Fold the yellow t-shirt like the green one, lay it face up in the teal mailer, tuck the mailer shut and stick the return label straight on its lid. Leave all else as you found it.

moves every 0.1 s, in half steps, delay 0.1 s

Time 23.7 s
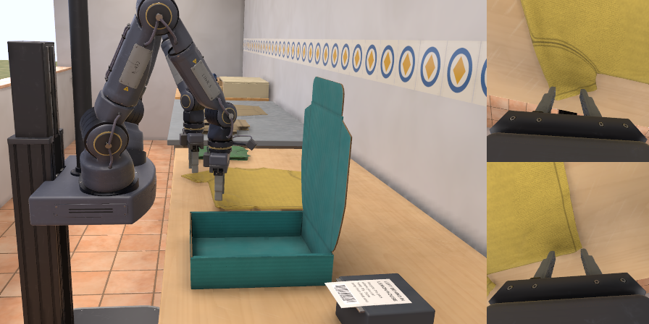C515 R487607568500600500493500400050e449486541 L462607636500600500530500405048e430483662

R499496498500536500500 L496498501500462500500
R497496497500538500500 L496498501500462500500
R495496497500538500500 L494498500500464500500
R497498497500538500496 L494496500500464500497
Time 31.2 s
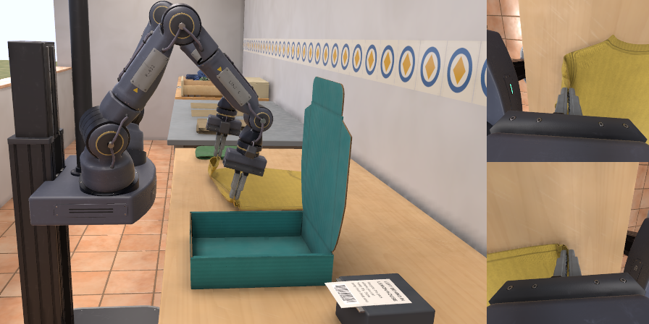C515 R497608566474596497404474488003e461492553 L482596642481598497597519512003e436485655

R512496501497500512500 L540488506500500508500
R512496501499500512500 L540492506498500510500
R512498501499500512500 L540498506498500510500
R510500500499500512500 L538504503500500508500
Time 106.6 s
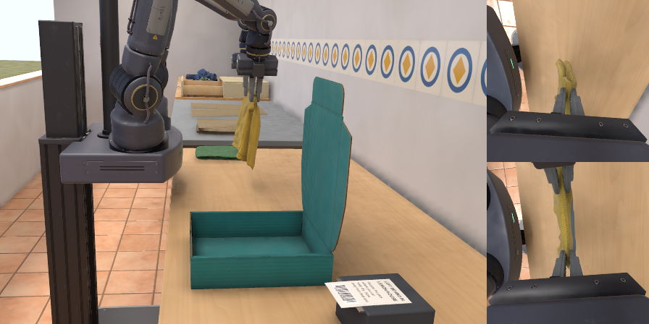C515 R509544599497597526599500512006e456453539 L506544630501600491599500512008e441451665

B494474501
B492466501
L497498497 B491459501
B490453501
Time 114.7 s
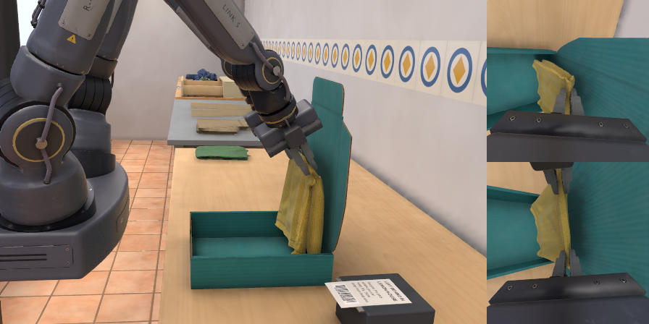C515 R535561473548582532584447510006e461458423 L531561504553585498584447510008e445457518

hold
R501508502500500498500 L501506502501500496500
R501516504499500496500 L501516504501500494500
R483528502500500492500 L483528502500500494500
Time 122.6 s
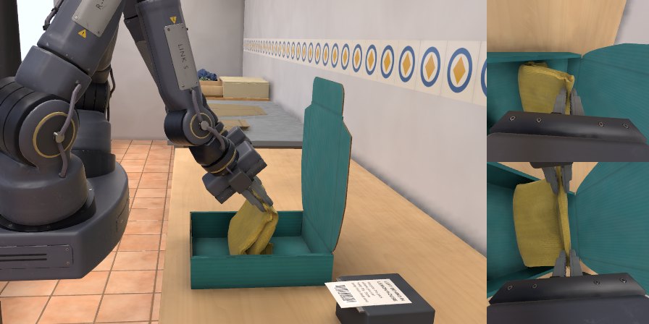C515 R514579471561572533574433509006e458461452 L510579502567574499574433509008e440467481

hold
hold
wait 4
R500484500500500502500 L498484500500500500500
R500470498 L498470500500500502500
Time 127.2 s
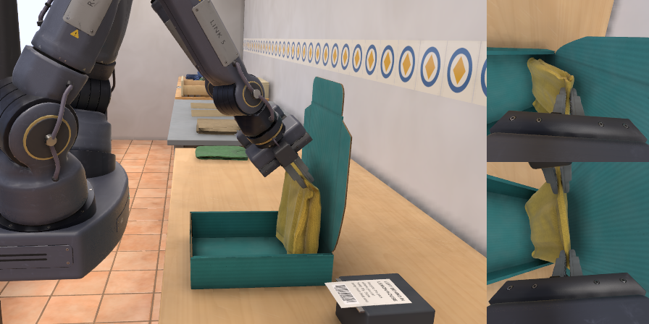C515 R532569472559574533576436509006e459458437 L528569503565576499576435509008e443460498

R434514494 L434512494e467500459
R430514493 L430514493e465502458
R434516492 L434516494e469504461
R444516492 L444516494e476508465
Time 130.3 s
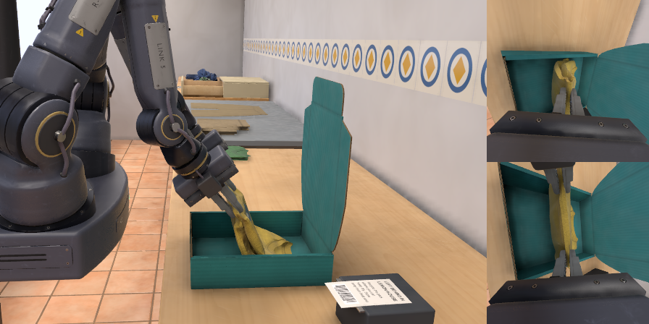C515 R502580469557576533578438509006e453458449 L498580499562578499578438509008e433464482

R536464505 L538462505
R536466505500500498500 L536466505501500496500
R536468505501500496500 L535468507
R534470504 L536470505
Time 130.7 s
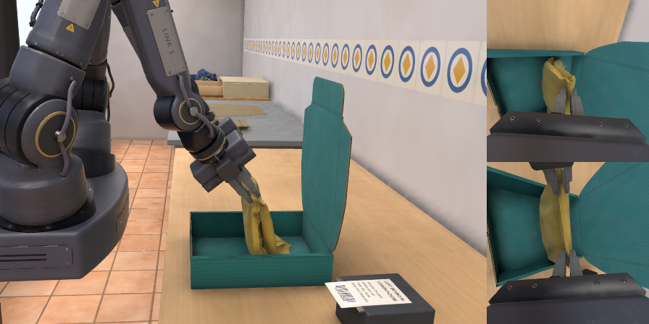C515 R510573470558575533577436509006e451455442 L506573501564577499577436509008e432459489

R534470504 L536470505499498498500
R534472504 L534472504
R534472504 L532474504500500498500
R534472504 L532474504
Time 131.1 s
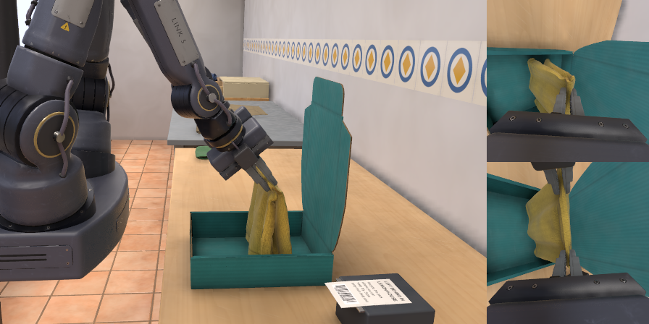C515 R518567471558574533576436509006e450454436 L514567502565576499576436510008e433457496

R534474504 L534474504
R534476504 L534476504
R532478504 L534478504
R530484503 L530484503
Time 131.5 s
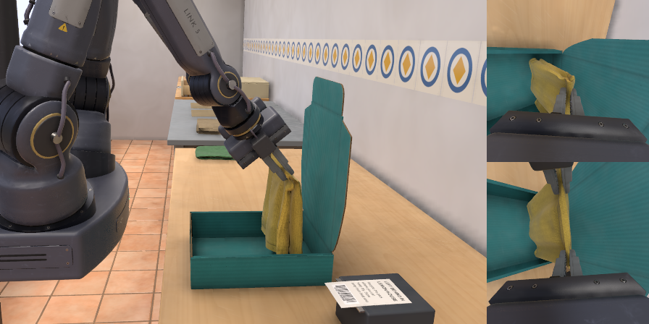C515 R525563471558574533576436509006e451454433 L521563502565576499576436509008e435456500

R530490503 L530490505
R532496504 L530496505
R534498504 L534498504
R532500504 L532500504
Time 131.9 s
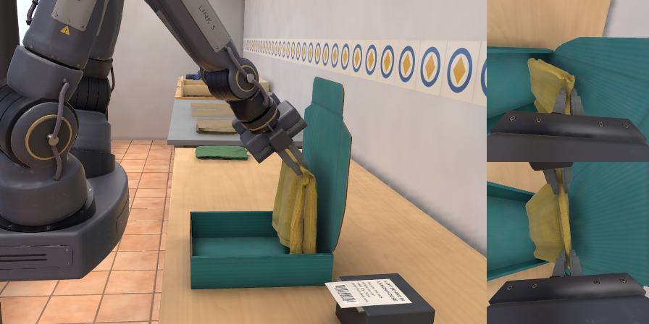C515 R532561472558574533576436509006e455455430 L528561503565576499576436509008e439456504

R530502503 L530502503
R524502504 L524502504
R516502504 L516502502
R506500501 L506500501
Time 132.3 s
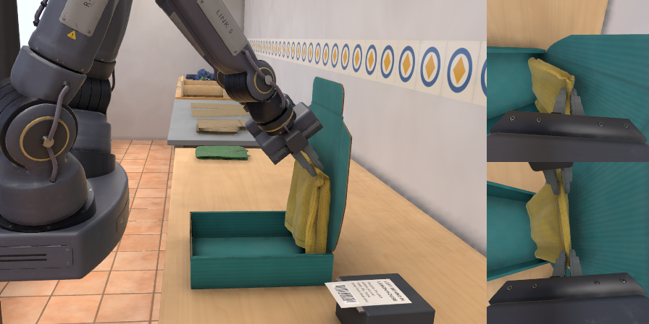C515 R539562473558574533576436509006e461458430 L535561504565576499576436509008e445458506

hold
L498500500
R498500500
L498500501
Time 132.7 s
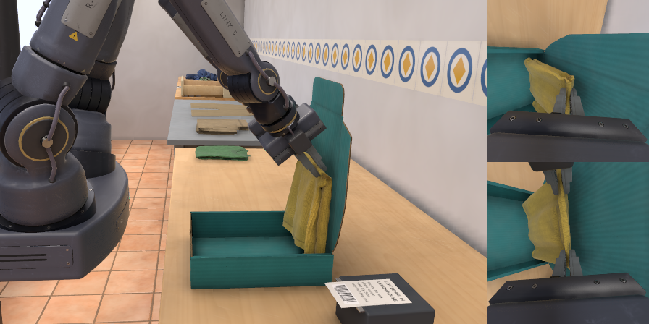C515 R539562473558574533576436509006e461458430 L536562504565576499576436509008e445459506

R498502500 L498502501
R494512500 L494512500
R492524500 L492524500
R490530500 L490530500
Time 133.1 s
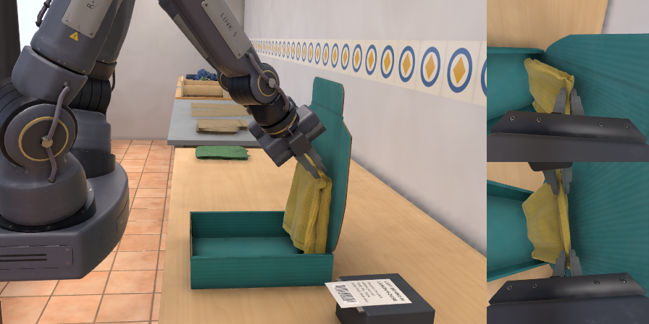C515 R539563473559574533576436509006e461458431 L535563504565576499576436509008e446459506

R486528499 L488528499
R470522497 L470522497
R450518494 L450518494e484502465
R438516493 L438518493e475502459
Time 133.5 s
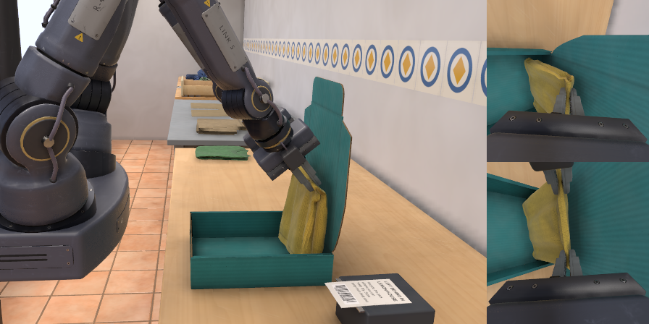C515 R535570473558574533576436509006e462459436 L531570504565576499576436509008e446461499

R436520492 L435520494e476504455
R446522495 L446520495e481508460
R458520496 L458520496e490510467
R466522496 L466520498e495512472
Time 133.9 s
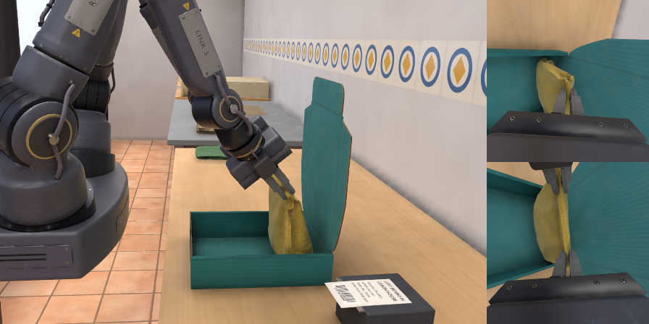C515 R523574471559574533576436509006e459459442 L519574502565576499576435509008e442463490

R466520496 L466520498e497512470
R464524495 L464524497e498516468
R462524497 L462526495e499520465
R460530496 L460530494e499524463
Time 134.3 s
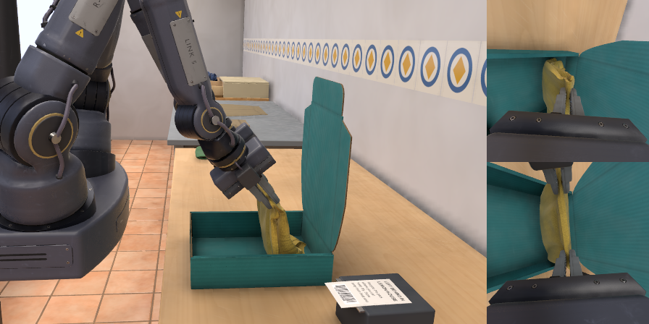C515 R515579470559574533576436509006e460461447 L512579501565576499576435509008e441466484

R462528495 L462528497e501524463
R476518496 L476518498e502516476
R492504500 Le502506492
hold
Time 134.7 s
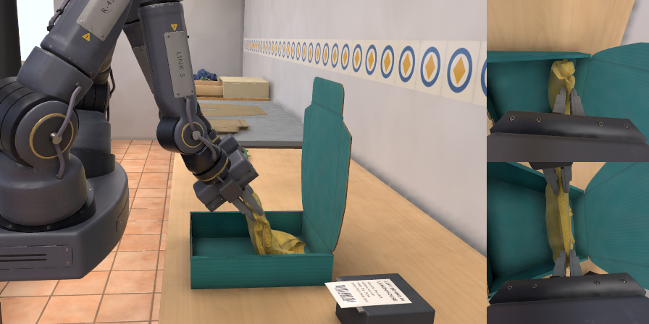C515 R510584469559574533576436509006e462463452 L506584500565576499576435509008e441469479

hold
hold
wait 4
Le507494514
hold
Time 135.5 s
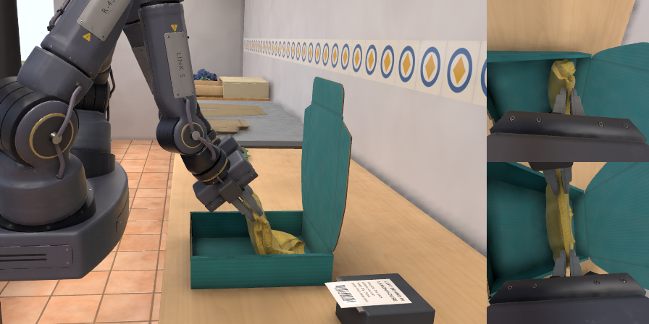C515 R510584470558574533576436509006e462463452 L506584500565576499576436509008e441469480

R492504500 L492504500e511492521
R482514500500500502500 L482514500500500502500e515500514
R475520500 L475520500499500504500e513506499
R473520499499500504500 L473520499499500504500
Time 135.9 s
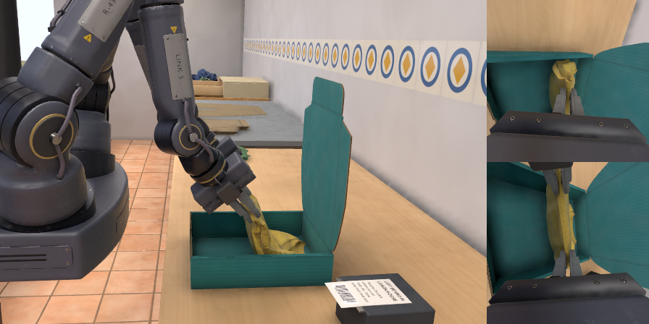C515 R507586470558575533577437509006e463465454 L503586500564577499577436509008e444469482

R474520498499500504500 L473522499499500504500
R476522498499500506500 L475522500499500504500
R476522498499500506500 L476522498500500506500
R476522498500500506500 L476522498500500506500
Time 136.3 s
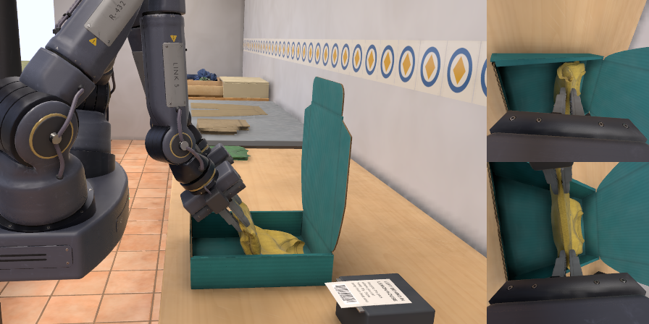C515 R502591469555577532579440510006e465468458 L498591500561579499579439510008e446471480

R476522498500500506500 L476522498498500508500e520506509
R478522499498500508500 L478520499498500508500e524502518
R478522499498500508500 L477520500498500508500e521504514
R480520499500500508500 L480520499500500508500e518508511
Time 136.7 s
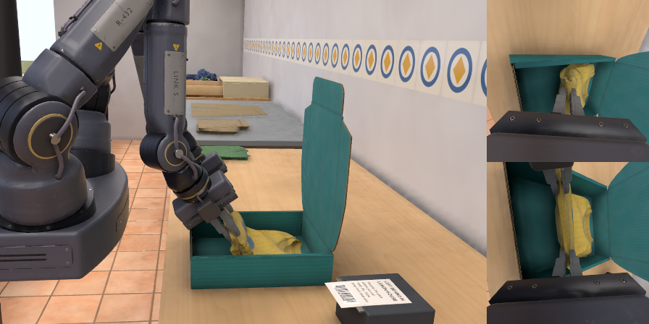C515 R498596469551580532582444510006e468472460 L494596500557582498582444510008e450473482

R480520497500500508500 L480520497500500508500e521508514
R484518498498500508500 L484518498498500508500e521506514
R486516499499500506500 L485518500499500506500e520508511
R486516499499500506500 L488516499499500506500e516508508
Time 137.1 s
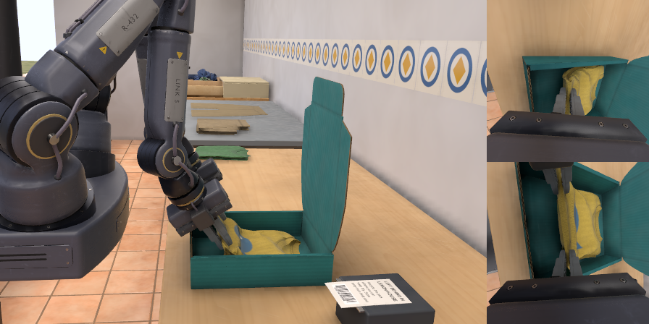C515 R495600469547583532585448510006e470474461 L491599499552585498585448510008e453474483

R488516499499500506500 L488514499500500506500e513508505
R490514500499500506500 L490514500500500506500e514508503
R494510500500500506500 L492510500499500506500e511506505
R496504499 L496504499e505502503
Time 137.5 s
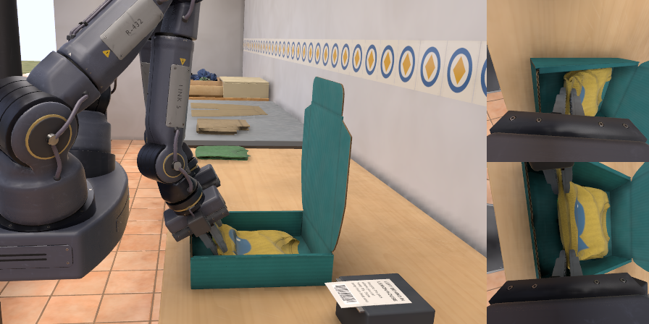C515 R492603468543585531587452510006e472476462 L489603499548587498587452510008e456475484

R498500500500500500500 Le501500502
hold
hold
hold
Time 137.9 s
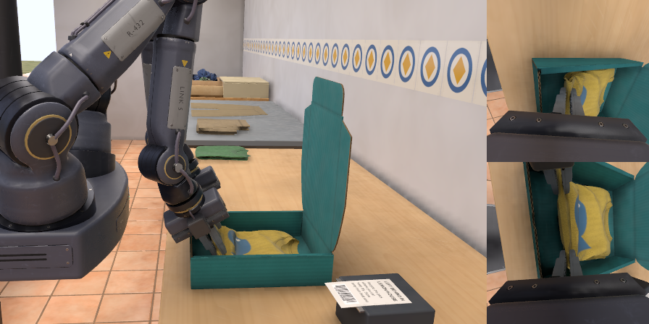C515 R492604468542585531588453510006e473477461 L488604499547588497588453511008e457476485

R496500499500500502500 L496502499500500502500
R494504499499500506500 L494504500499500504500
R494506500499500506500 L492504500500500506500
R494504500500500506500 L494504500500500506500
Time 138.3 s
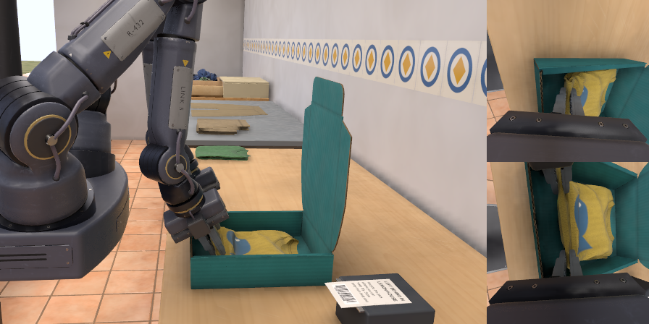C515 R491605468540587531589455511006e474476460 L487605499545589497589456511008e457476486

R492504498500500506500 L494504499499500506500
R492504498499500506500 L492506500499500506500
hold
R496500501500500502500
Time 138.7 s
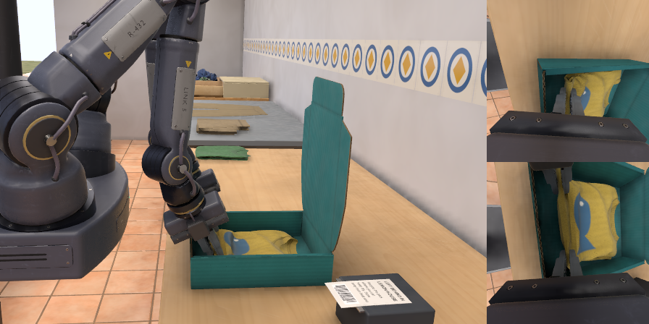C515 R490606468536588530591459511006e475476459 L487606499542591496590459511008e459475487

R498500500
hold
hold
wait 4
R498498500500500502510 L500498500500500502508
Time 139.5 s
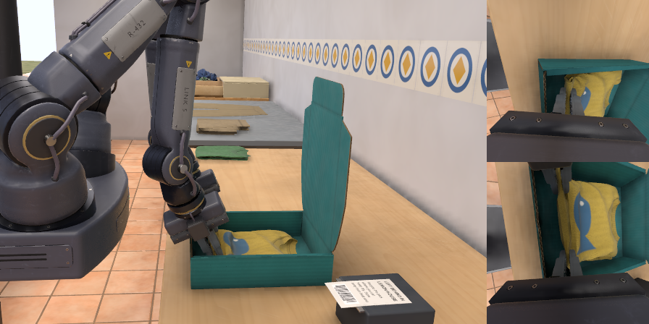C515 R490606468536588530591459511006e475476459 L486606499542591496591459511008e459476488

R500498500499500504518 L500498500499500504516
R500498500499500504500 L500498500500500506500
R500498500499500504508 L498498500500500506517
R498496500501500504500 L498496500499500504500
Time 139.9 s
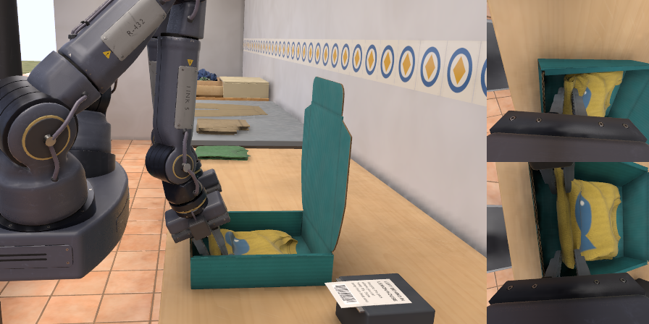C515 R491606468534589530592461511025e475475457 L487606499539592496592462511021e459475490

R498496501501500504500 L498496500499500504500
R498496501499500506500 L498496500499500504500
R498494500499500506500 L498494500499500504500
R496490499499500504503 L498490501499500504500
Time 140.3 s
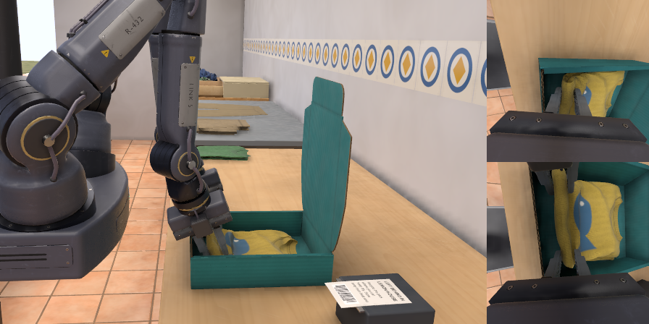C515 R491605468530591529593466511025e475473453 L487605499536593495593465511025e459473493

R494486499499500504500 L496486499499500504504
R490482500499500504500 L490482500499500504500
R488478499501500504500 L488476499501500504505
R488472499501500504500 L488472499501500504500
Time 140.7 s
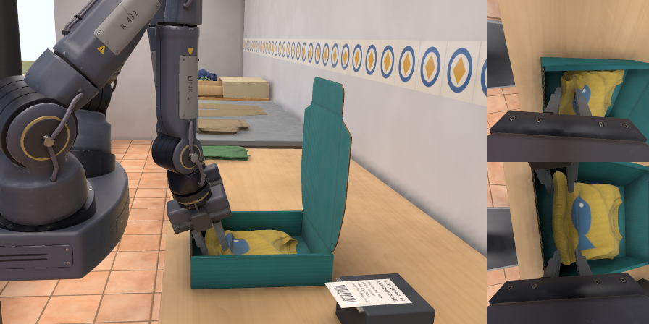C515 R489602468528592529594468511028e473470450 L485602499533594495594468511025e457470496

R488468499499500504500 L488468497499500506500
R490466500499500504500 L490466500499500506500
R494466500499500506500 L494466500499500506500
R499464498500500508500 L497464503500500506500
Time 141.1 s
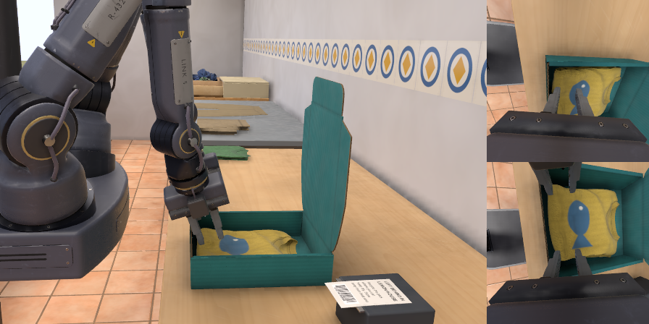C515 R487594468524593529595472511028e466463441 L483594499529596494595472511030e450462503

R503462495500500510500 L502462507500500508500
R508458492499500512500 L506458510499500512500
R511456488499500512500 L509456515499500514500
R514454485499500514500 L512454519499500514500
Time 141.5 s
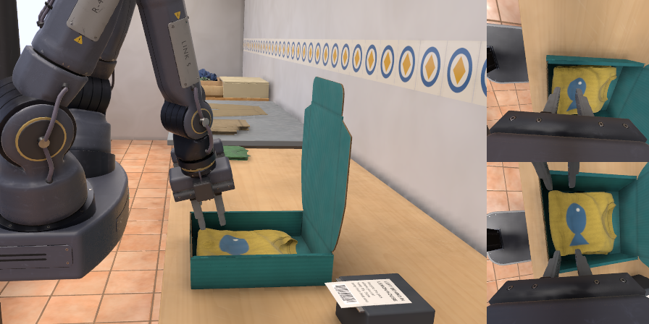C515 R489586466516595528597480511028e462458424 L485586501521598494597480512030e444456514

R515454483497500514500 L512454519499500514500
R517454482497500514500 L512454519499500512500
R517454484499500512500 L513454522499498512500
R521452483499500512500 L515452524497500512500
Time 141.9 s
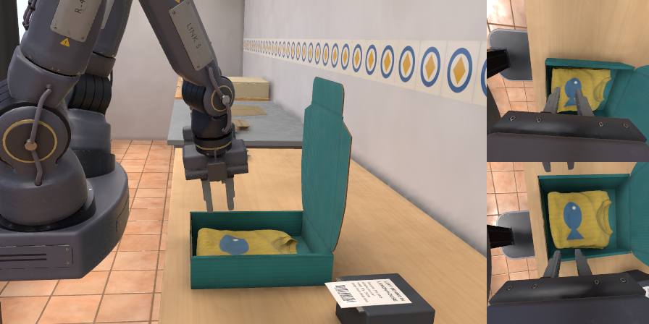C515 R493577463508596527599489511028e460458412 L487577505513599493599488512030e440454523

R523452481499498512500 L518452525497500512500e489498543
R526454480499498512500 L520454528499500512500
R526456480499500512500 L520456528499500512500
R516470485 L512472517
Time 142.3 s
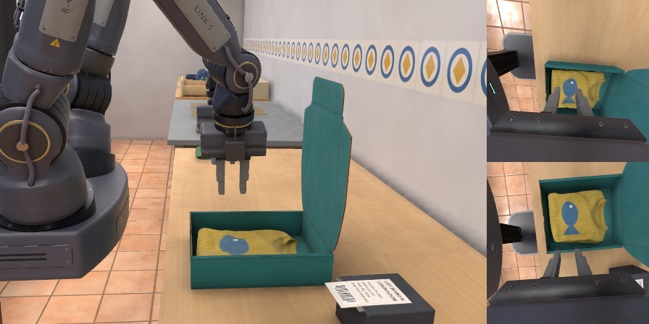C515 R498567458499597526599497512028e456457405 L492567510504600492599498512030e437453531

hold
R498500500500500500500 L498498500
R498500501
R500498500 L500498502502502500500
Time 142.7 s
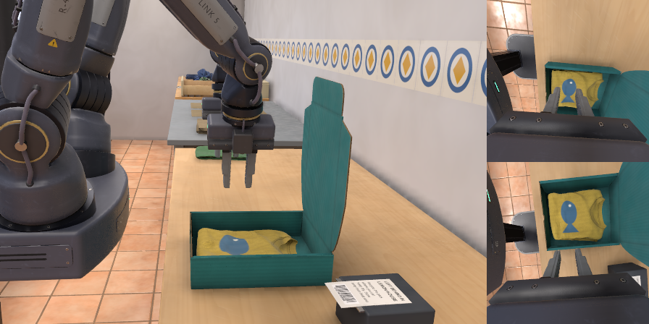C515 R500565457497597526599500512028e455457404 L493565512502600491599500512030e436453533

R501492494502500500500 L499492506502516500500
R505486487504500501500 L500486508504530499500
R508482485506500501500 L501482511505536497500
R510480484506500500500 L503482511505538495500
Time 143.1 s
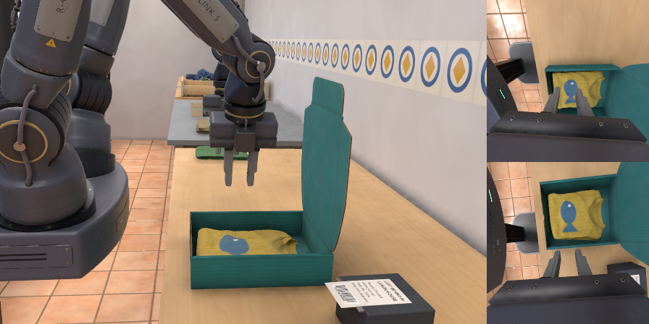C515 R501563455496596528599500512028e454457403 L493563513501600493600499497030e436453533

R510482486506500500500 L505482514505538497500
R510482486506500500500 L505480514507540498500
R512482486506500501500 L505482512507538498500
R512480486506500501500 L505482512505538497500
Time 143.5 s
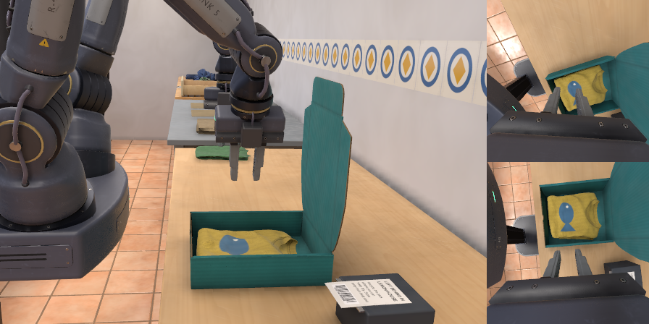C515 R503559452496595532599500512028e452457400 L495559516502600497595498469030e434453536

R511482488506500500500 L505482514505536497500
R511482488506500500500 L505480514505538497500
R512480486504500501500 L507482514507538498500
R512480486506500501500 L507482512507538498500
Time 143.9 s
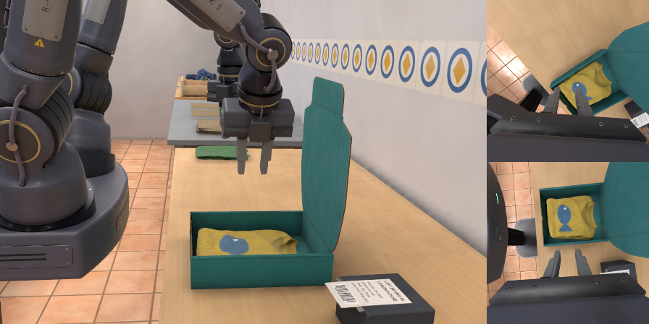C515 R506555449496593537599500512028e451457398 L496555519503600501581498441030e432453538

R513482489 L507482512505538497500
R513482489506500500500 L507480514505536497500
R515482489506500501500 L507482514505538497500
R513482489506500501500 L507482514505538495500
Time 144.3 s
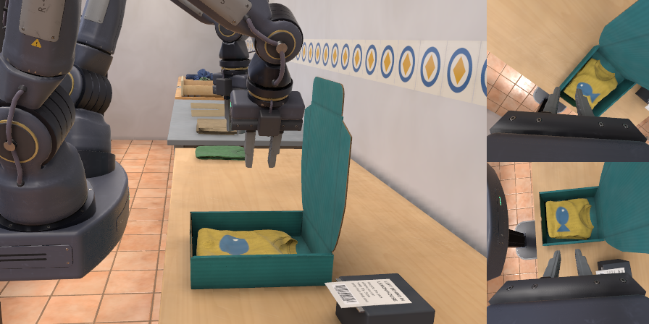C515 R509552447495591540599500512028e450457397 L498552521506600503564499423030e431453540

R515482491506500500500 L509480515504538493500
R515480489506500500500 L509478515502536490500
R517478490508500502500 L510480517500536490500
R517478490508500502500 L510480519500536490500
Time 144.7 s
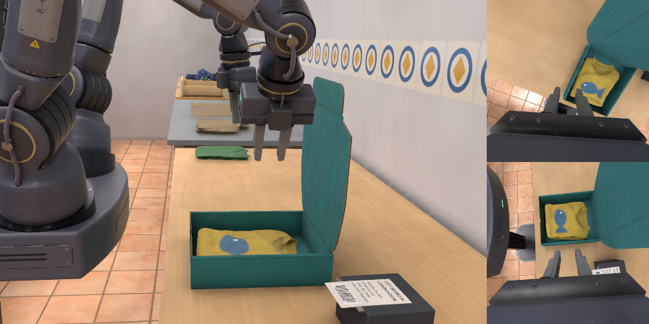C515 R513548445495589544599500512028e451458396 L500548524512599503540498408030e428452543

R517478490508500500500 L510478519500536490500
R519476490508500500500 L512476519500536490500
R519476488508500500500 L512476519500536490500
R521476491506500500500 L514476518500536490500
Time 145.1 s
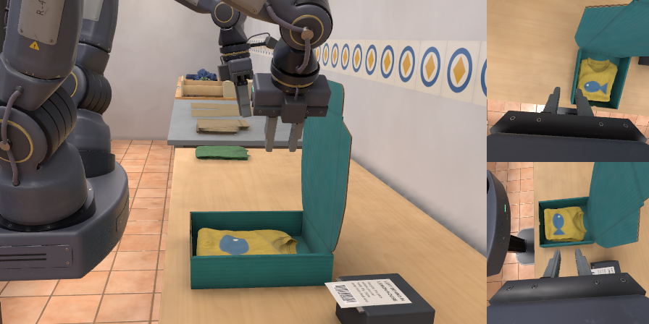C515 R518543442494586550599500512028e452459395 L503543528520598499514496401030e423452546

R521478491506500501500 L514478518499536487500
R520480493508500502500 L514478520499538487500
R520480493508500500500 L514480518500538490500
R520480493508500500500 L515482514500538490500
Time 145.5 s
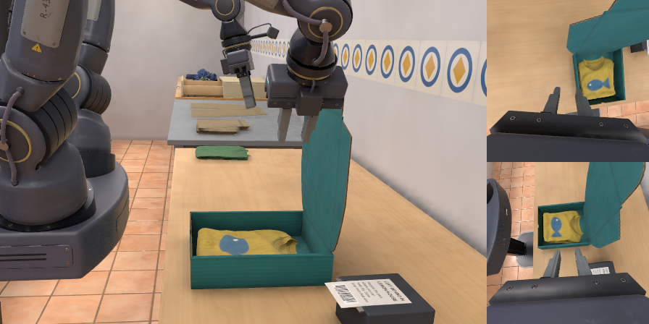C515 R522539440493584554599500512028e454460394 L507539532527596492486496401030e420453549

R520484495508500502500 L516484512500536490500
R521488497508500500500 L517486513500536490500
R521490499508500500500 L518490509500536490500
R520492501506500500500 L519492507499536489500
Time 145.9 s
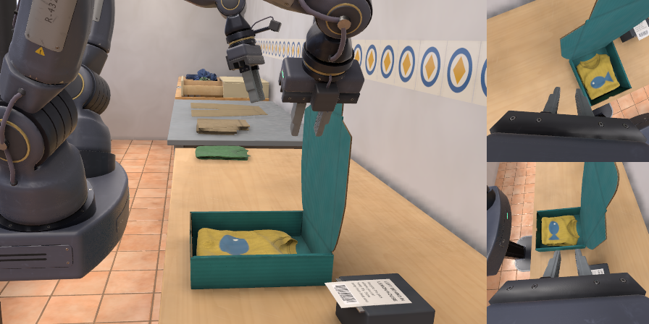C515 R527536439493580559599500512028e458462393 L511536535530594485460498408030e419453551

R520494501506500501500 L519494505495534488500
R518496502 L520496503490532489500
R518496502504500501500 L522496503490530491500
R519496505504500499500 L522496503489530493500
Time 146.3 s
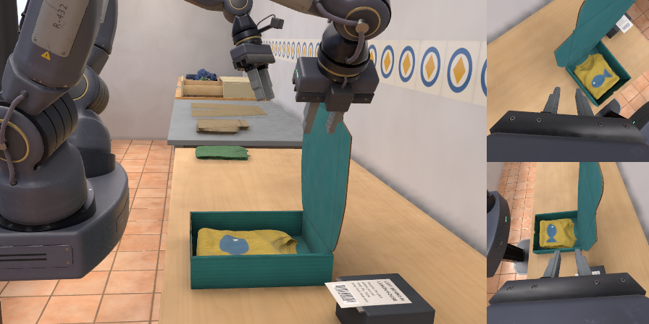C515 R532535440492578562599500512028e463465393 L516535536532590471437498423030e424455553

R520496503504500499500 L522496501487530493500
R520496503504500499500 L524498504488530491500
R520498503504500501500 L524498504488530491500
R520498503504500501500 L524498502487530493500
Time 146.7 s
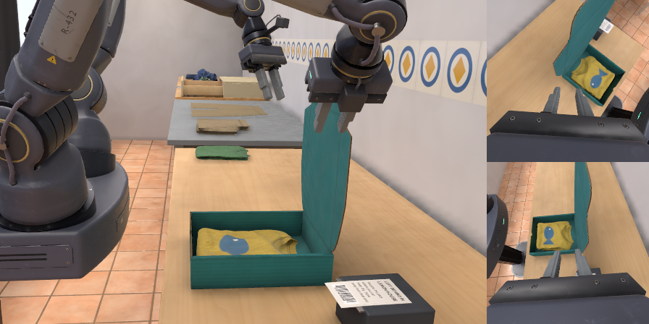C515 R537534440492576565599500512028e467468393 L521534537529585456421496439030e431458557

R519498505504500501500 L527498501487530493500
R519496505504500499500 L528498503490530491500
R519496505504500499500 L528496503490530491500
R519498505504502501500 L527498501487528493500
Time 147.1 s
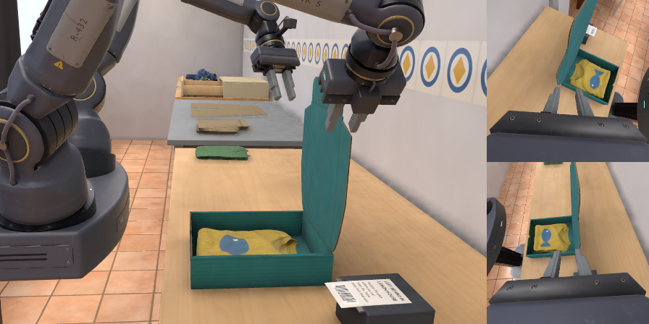C515 R541534441492574567599500512028e470470393 L527534537523580445410496456030e438462560

R521498507504502501500 L529498499487530493500
R521498507504500499500 L529498501489530493500
R521498507504500499500 L531498500488530491500
R517498506504500501500 L529500499489526493500
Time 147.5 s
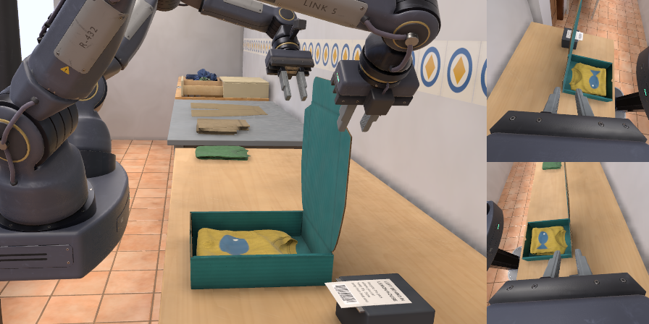C515 R546534443492572569599500512028e474473394 L534534537513574434403498478030e449470564

R509498504 L517498498493516496500
L504498499497506497500
hold
hold
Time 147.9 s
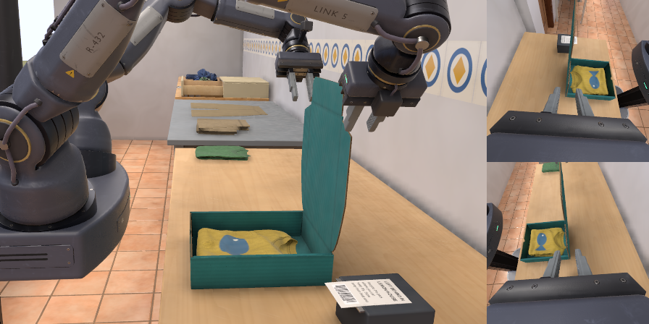C515 R549534443491571570599500512028e477475394 L537534537509571430401500488030e456477565

hold
R500500500
R497504503
R491514512
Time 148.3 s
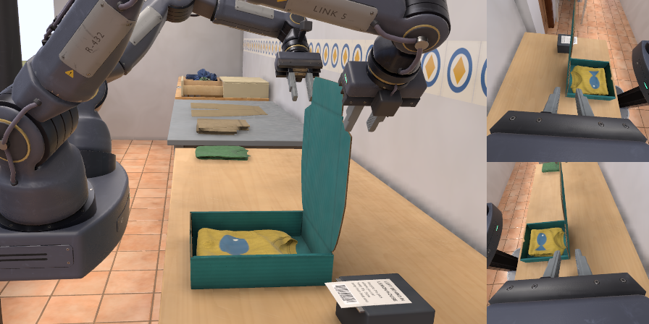C515 R549534444492571570599500512028e477475394 L537534537509571430401500488030e456477565

R489522520
R491528529
R492532531500500500492
R494532533
